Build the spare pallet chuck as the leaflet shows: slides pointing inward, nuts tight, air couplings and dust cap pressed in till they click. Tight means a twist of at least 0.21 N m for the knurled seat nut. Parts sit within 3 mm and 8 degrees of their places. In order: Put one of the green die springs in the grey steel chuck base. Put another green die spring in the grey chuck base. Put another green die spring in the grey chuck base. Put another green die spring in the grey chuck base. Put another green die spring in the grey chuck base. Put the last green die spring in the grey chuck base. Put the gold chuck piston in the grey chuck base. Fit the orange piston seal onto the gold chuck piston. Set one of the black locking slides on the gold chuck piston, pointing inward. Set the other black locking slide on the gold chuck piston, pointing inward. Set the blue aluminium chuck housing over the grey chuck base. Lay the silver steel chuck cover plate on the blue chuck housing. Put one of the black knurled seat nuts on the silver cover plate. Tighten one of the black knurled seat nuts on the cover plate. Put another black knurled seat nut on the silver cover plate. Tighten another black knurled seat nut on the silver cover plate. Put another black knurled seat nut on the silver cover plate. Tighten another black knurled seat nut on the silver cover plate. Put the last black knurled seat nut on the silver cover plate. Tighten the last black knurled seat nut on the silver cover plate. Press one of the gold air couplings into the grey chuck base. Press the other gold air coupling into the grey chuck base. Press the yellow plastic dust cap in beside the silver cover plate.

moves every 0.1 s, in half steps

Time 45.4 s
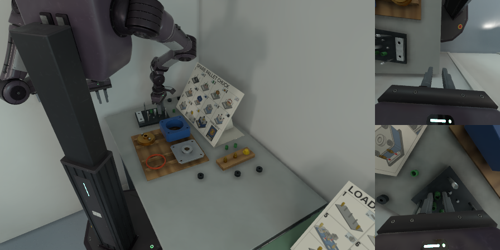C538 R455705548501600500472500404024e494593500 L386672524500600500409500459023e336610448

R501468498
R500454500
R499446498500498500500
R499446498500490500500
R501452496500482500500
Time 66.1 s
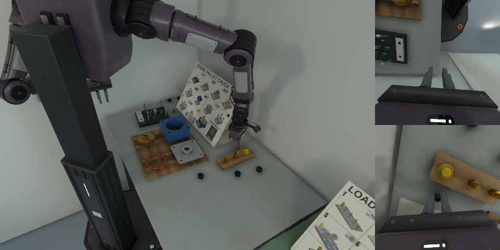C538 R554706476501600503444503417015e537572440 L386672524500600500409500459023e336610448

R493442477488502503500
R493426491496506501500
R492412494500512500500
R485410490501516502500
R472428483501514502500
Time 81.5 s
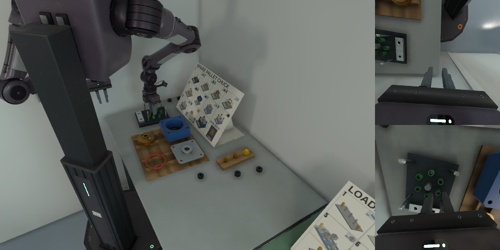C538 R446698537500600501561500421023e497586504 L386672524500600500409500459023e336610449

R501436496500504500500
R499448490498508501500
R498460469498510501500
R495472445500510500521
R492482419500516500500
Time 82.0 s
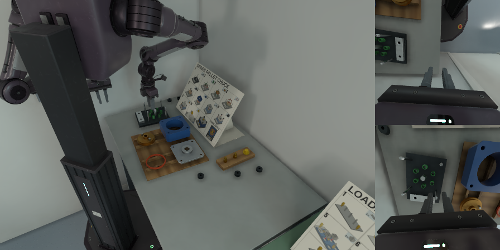C538 R445685528500600500554500416023e505581502 L386672524500600500409500459023e336610448

R489490401500522500500
R489496393500526500500e523516471
R491498394499530498500
R491500401500534500500
R492502411500536500500
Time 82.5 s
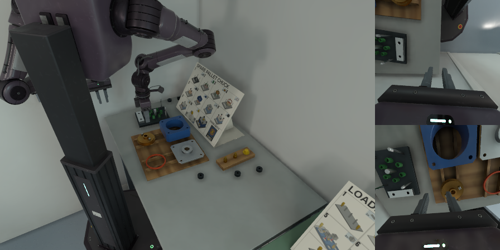C538 R443684501500600501528501404044e512586493 L386672524500600500409500459023e336610449

R493510423498536501500
R493520438498534501500
R494530458500530500500
R498532478500526500500
R499524490500518500500
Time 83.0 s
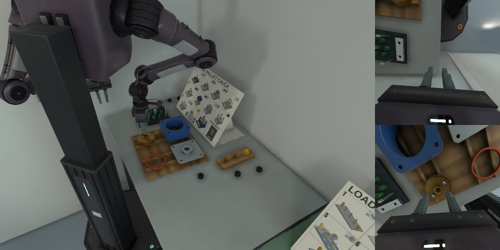C538 R442691488500600500499500400044e513594484 L386672524500600500409500459023e336610449

R499516496500510500500
hold
hold
hold
R501510498
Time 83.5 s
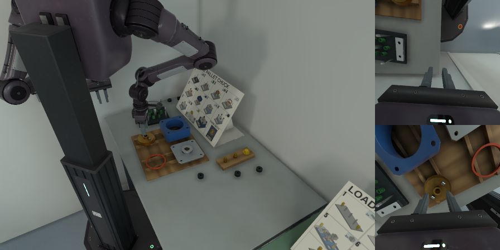C538 R442692488500600500496500400044e513595483 L386672524500600500409500459023e336610449

R501522498e495502504
R499534498e491506505
R500540500
R499532496
R499520498
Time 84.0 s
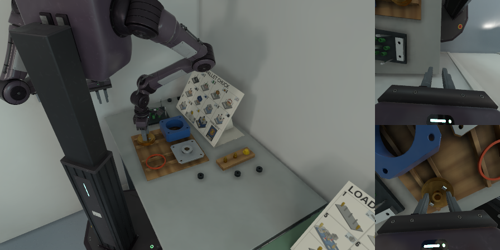C538 R442701488500600500497500400044e511597484 L386672524500600500409500459023e336610449

hold
R499502498
hold
R499500498500500500460
R499498498500500500460
R499498498500500500460
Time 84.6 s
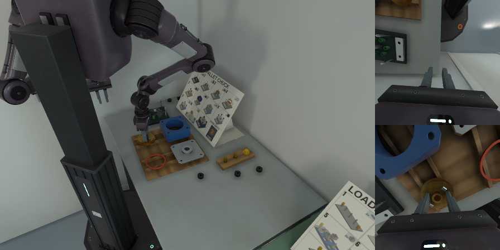C538 R442702488500600500497500400034e511597483 L386672524500600500409500459023e336610449

R499500498502500499460
R499500498
R499500498500500500500
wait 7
R499502498
hold
hold
R499488498
R500472500
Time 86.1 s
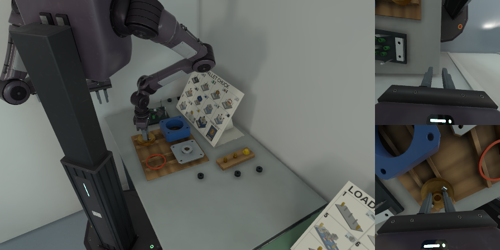C538 R442701488500600500496500400027e511597483 L386672524500600500409500459023e336610449

R498450507500496500500
R498430515500492500500
R502424535502490499500e507468525
R504432557502490499500e503464534
R506450579e497468534
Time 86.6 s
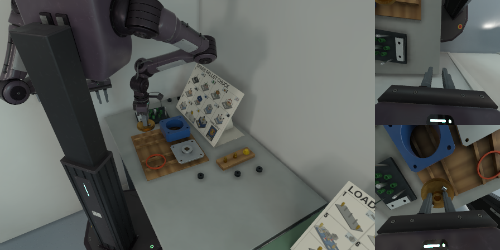C538 R443684498500600500504500400027e513591488 L386672524500600500409500459023e336610449

R510466593500500500500e492474531
R509480599500508500500e488480530
R509490599502516499500e481484530
R511494597502524499500e479488529
R510494593502530501500e476492525
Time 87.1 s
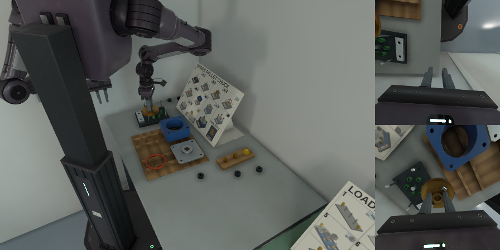C538 R446682525500600500489500401027e509586496 L386672524500600500409500459023e336610449

R509494585502532501500
R508494573502534499500
R506496559500534500500
R503498549500532500500
R503508534502528499500
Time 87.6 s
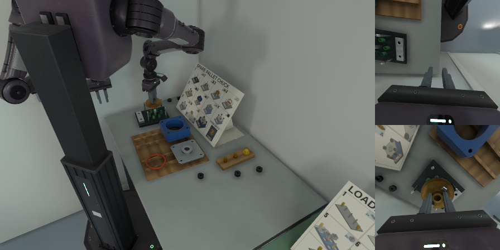C538 R447682543500600500459500409027e502586501 L386672524500600500409500459023e336609448

R503516518502522499500
R502524506502514499500
R501526498
R501524496
R499516498
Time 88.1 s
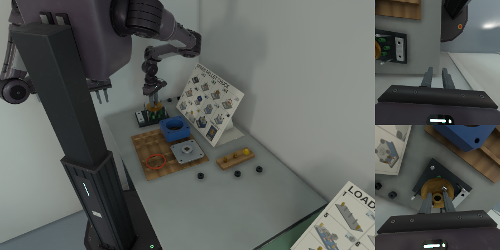C538 R448690545501600501451501413027e498589501 L386672524500600500409500459023e336609448

R499506498
hold
hold
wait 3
R502492499
hold
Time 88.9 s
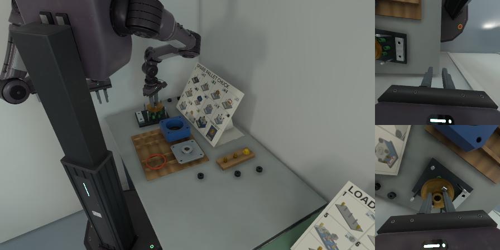C538 R448691545501600501451501413027e498590500 L386672524500600500409500459023e336609448

hold
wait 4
R499506496498502501500
R498516494
R499520496500502500500
R499518498
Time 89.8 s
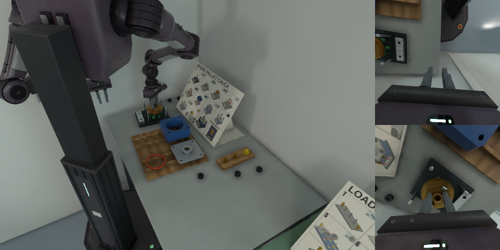C538 R448695545501600500450500413027e496591500 L386672524500600500409500459023e336609448

R499516496
R499512498
R499504498
hold
hold
R499498498501500502510
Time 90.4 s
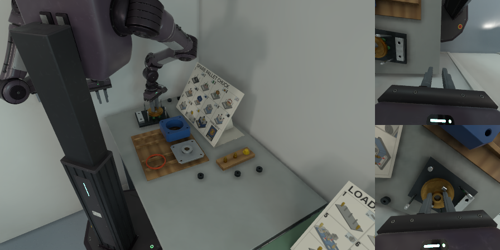C538 R448698545501600500450500413027e495593500 L386672524500600500409500459023e336609448

hold
hold
hold
hold
hold
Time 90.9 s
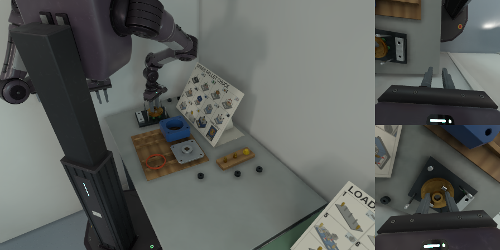C538 R447698545500600500450500413037e495593500 L386672524500600500409500459023e336609449

hold
hold
R501486498
R501470498
R501456498
R502448493500498500500e521476507
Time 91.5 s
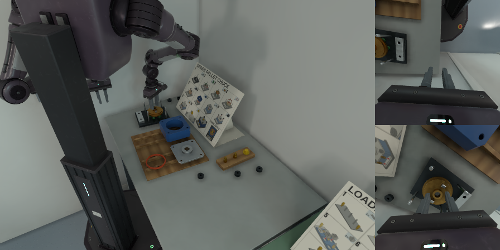C538 R447693545500600500450500413037e498591500 L386672524500600500409500459023e336609449

R511452480499492498500
R521462465500486500540
R538476442500482500540
R551484423500480500540
R557492413500482500540
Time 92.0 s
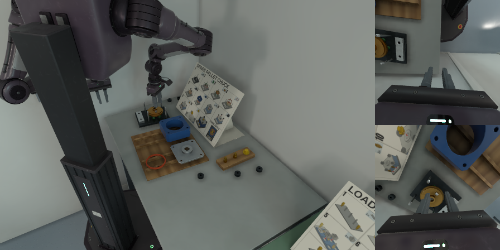C538 R456684533500600500462500407037e512586493 L386672524500600500409500459023e336609448

R557496409500488500540
R555500408498492501540
R553500408498496501540
R546500406500502500535e550478426
R534500401500508500500e541478426
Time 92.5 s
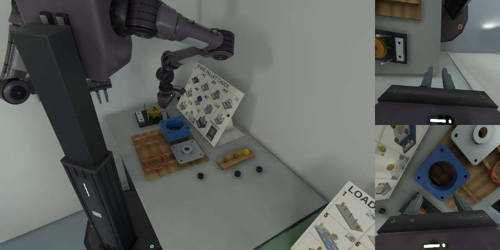C538 R471683508500600500468500405077e529581473 L386672524500600500409500459023e336610448

R515498398500512500500e532484429
R497498395500512500500
R480500398500514500500
R467500399500514500500
R462500401500512500500
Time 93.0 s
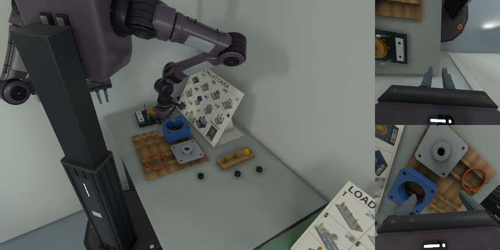C538 R470683479500600500456500410110e534579455 L386672524500600500409500459023e336610449

R460500401500512500500e500504463
R460500403500508500500
R461502407500504500500
R466514422
R476530442500502500500e490520486
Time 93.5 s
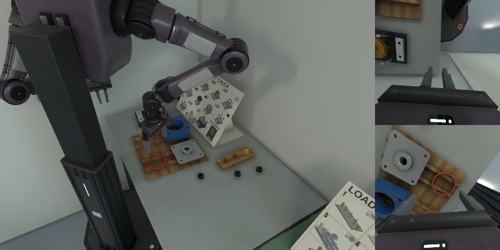C538 R460685454500600500450500413110e534581446 L386672524500600500409500459023e336610449

R487548468e485530483
R492556486e481534493
R496546495
R498528499
hold
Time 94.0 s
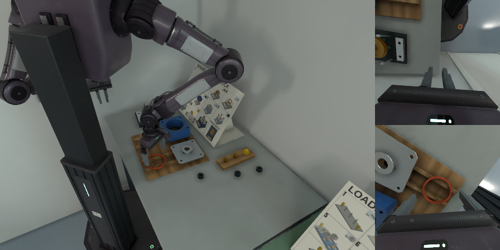C538 R458697449500600500450500414110e530588445 L386672524500600500409500459023e336610449

R498502499
hold
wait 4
R498500501
hold
hold
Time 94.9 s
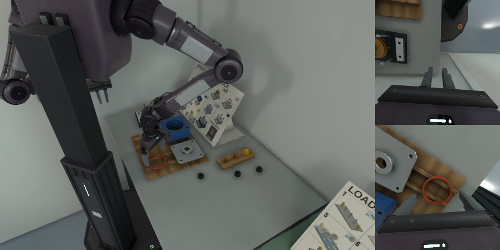C538 R458697449500600500450500414110e530588445 L386672524500600500409500459023e336610449

hold
R498508499
R498518501
R499528502
R499534502
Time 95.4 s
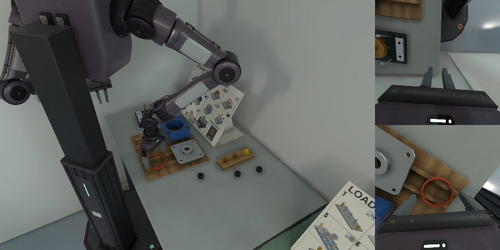C538 R458702450500600500450500414110e529591446 L386672524500600500409500459023e336610449

R498528501
R498518499
R499508498
hold
hold
R498498501500500500460
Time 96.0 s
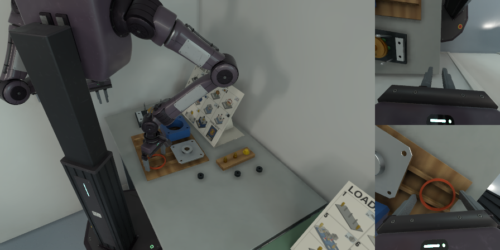C538 R458706450500600500450500414110e527593447 L386672524500600500409500459023e336610449

R500498500500500500460
R499500498500500500460
hold
hold
R498498499500500500460
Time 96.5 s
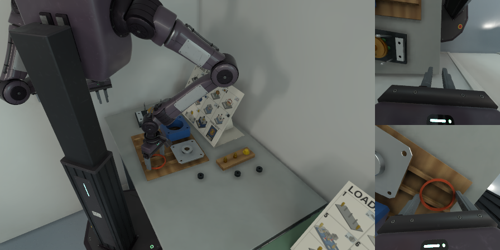C538 R458706450500600500450500414090e527593447 L386672524500600500409500459023e336610449

R498498499500500500490
R500500500499500498490
R500500500499500498490
hold
hold
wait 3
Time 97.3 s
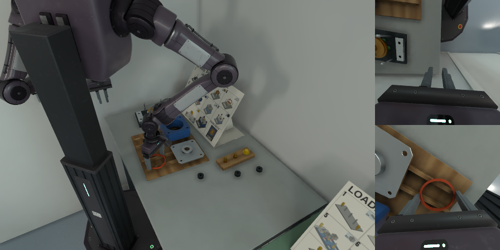C538 R458706450500600499450500414090e527593447 L386672524500600500409500459023e336610449

R498488499500498500500
R498476499500496500500
R498470499500490500500
R498468501500482500500
R500460506500474500500
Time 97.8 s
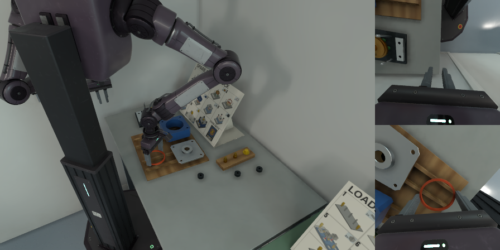C538 R458699450500600500460500409090e529590446 L386672524500600500409500459023e336610449

R499452513500468500500e515474510
R495450520500466500500
R494452529500464500500
R494460539500464500500
R494470545500464500500
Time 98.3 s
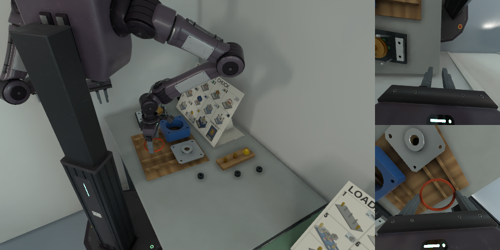C538 R457687457500600500489500401090e532585449 L386672524500600500409500459023e336610449

R494478552499464498500
R494484554499464498500
R492490554500464500500
R493496556500464500500e483512557
R493498556499464498500
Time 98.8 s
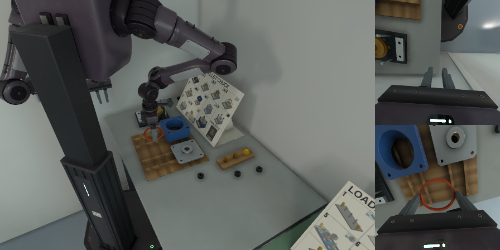C538 R455683474500600500528500404090e528589460 L386672524500600500409500459023e336610449

R493500556500464500500
R493500556500464500500
R493500556500464500500
R493498556500464500500
R493498556500464500500
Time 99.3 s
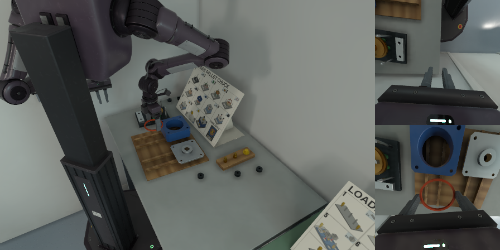C538 R454683489500600499556500417090e523589473 L386672524500600500409500459023e336610449

R493500556502464499500
R493500558502464499500
R493498558500464500500
R493498556500464500500
R493500556500464500500
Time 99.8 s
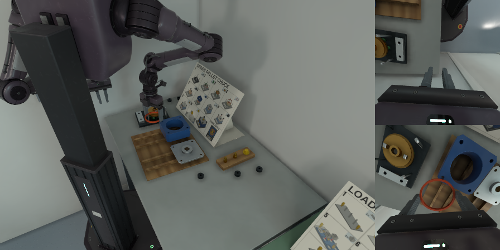C538 R451683507500600500584500445090e518587484 L386672524500600500409500459023e336610449

R493500558500464500500
R492498560500464500500e476482542
R491498565500464500500
R493498571502464501500
R492498575502464501500
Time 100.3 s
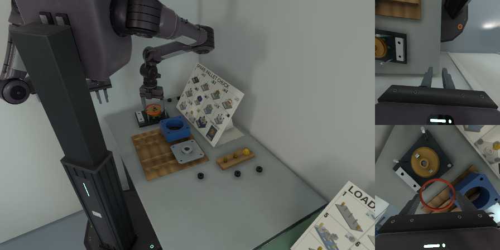C538 R449683525500600500597500478090e511584495 L386672524500600500409500459023e336609449

R491498579500464500500
R491500579500466500500
R492508569500470500500
R494518554502476499500
R497534532502482499500
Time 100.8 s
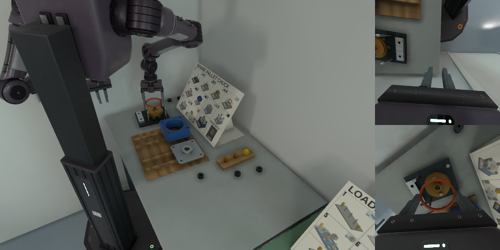C538 R447687544500600500600500506090e500581505 L386672524500600500409500459023e336609449

R499546511502488499500
R500542500501494502500
R501528498
R501512498502500499500
hold
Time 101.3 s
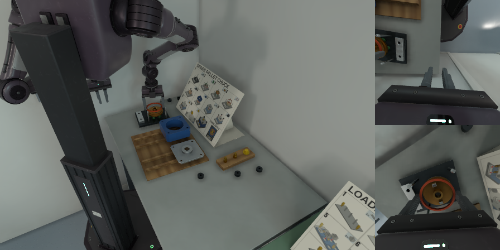C538 R447695545500600500599500510090e495585505 L386672524500600500409500459023e336609448

R501498498500500500500
hold
hold
hold
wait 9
R501508496
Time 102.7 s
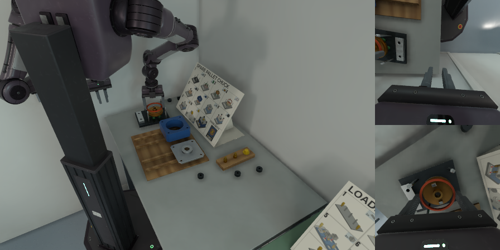C538 R447695545500600500599500510090e495585505 L386672524500600500409500459023e336609449

R501516496
R501518498
R501518498
R501516498
R499510498
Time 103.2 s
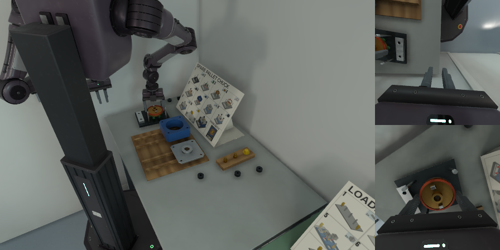C538 R447700545500600500599500510090e493587505 L386672524500600500409500459023e336609449

hold
hold
hold
R499500498500500500510
hold
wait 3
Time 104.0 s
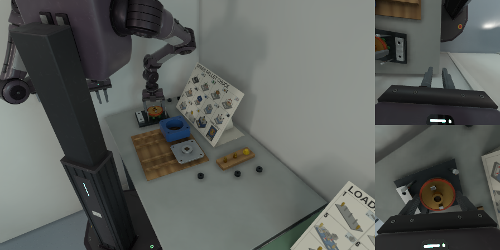C538 R447700545500600500599500510097e493588505 L386672524500600500409500459023e336609449

hold
R501498498
hold
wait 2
R499486498
R499470498
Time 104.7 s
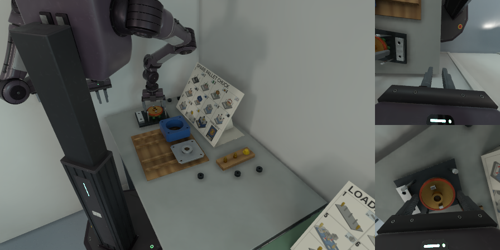C538 R447699545500600500599500510100e493587505 L386672524500600500409500459023e336609449

R501448498
R503434495500498500500
R507430488500494500500
R515434471500492500460
R527446447500494500460
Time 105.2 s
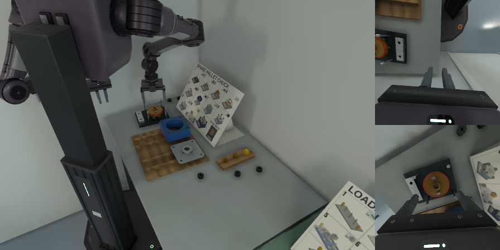C538 R449682542500600500599500514100e503579504 L386672524500600500409500459023e336609448

R539462425500496500460
R546480412500502500500e566480454
R549492407498508501460
R549496407498512501468
R549498407500514500500
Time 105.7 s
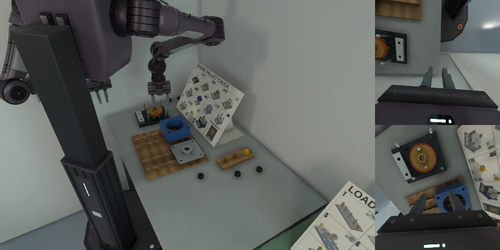C538 R462677519500600500599500510051e522574490 L386672524500600500409500459023e336610448

R549500407500518500500
R547500408498522501500
R546500406498526499500
R547500408500528500500
R547500408500528500500
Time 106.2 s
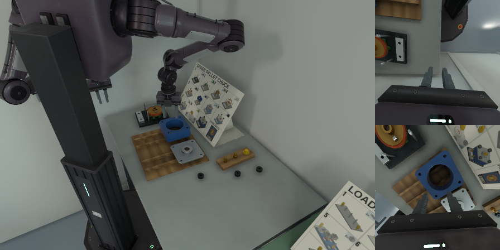C538 R474677496500600500600500491048e535571465 L386672524500600500409500459023e336610448

R549500407500526500500
R549500407500526500500
R547498408500528500500
R545498408500528500500
R545500408500528500500
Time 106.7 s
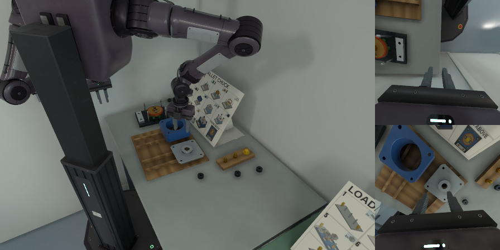C538 R490677468500600500593500462048e539560432 L386672524500600500409500459023e336610449

R545500408500528500500
R547498408499526498500
R547498408499526498500
R545498410502526499500
R544500413502522499500e476446465
